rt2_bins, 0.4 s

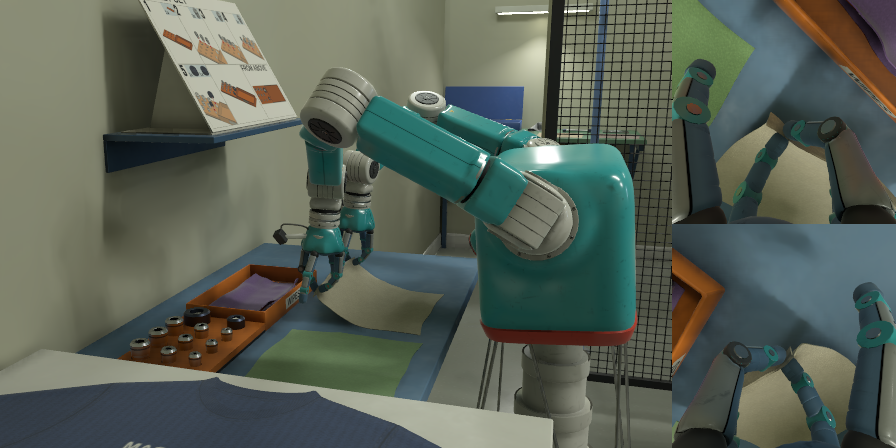R 446 -110 65, 8 0 -100, -99 8 -8, 0, tips 0 -7 120, 76 0 122, 0 5 119, -75 0 122. L 447 100 67, 7 3 -100, 99 -8 7, 0, tips 0 8 120, 75 0 122, 0 -4 118, -76 0 122. Base. Camera -11 1328 488, 32 -92 -22, -95 -32 -1

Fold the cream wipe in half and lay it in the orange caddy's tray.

0 128 128 155 127 110 130 255 128 128 128 128 128 128 128 128 128 128 128 128 128 128 154 126 110 130 255 128 128 128 128 128 128 128 128 128 128 128 128 128 128 128
